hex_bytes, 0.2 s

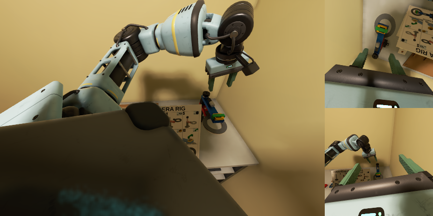R 297 28 32, -2 7 100, 98 -20 3, 110. L 228 229 373, 25 94 22, -96 27 -5, 60. Base. Head 57 43. Camera 1399, 0 69 73, 100 0 0

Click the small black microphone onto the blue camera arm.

done
